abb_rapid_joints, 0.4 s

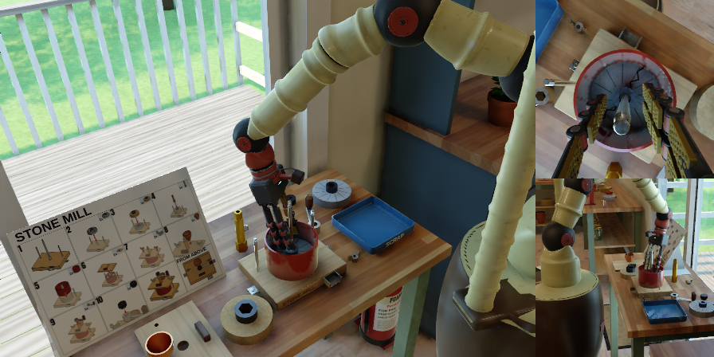R joints -55 28 30 79 0 59 0, 345 452 121, -17 -24 -95, -81 58 0, 50. Torso joints 262. Camera -508 666 892, 81 -16 -56, -23 -97 -5
MoveAbsJ [-55.0,28.5,30.2,79.4,0.2,58.8,0.4], vmax, fine, tool0;
g_MoveTo 49.5;
Set_torso [261.5];

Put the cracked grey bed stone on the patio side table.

MoveAbsJ [-54.9,30.7,31.5,78.8,0.3,55.6,0.3], vmax, fine, tool0;
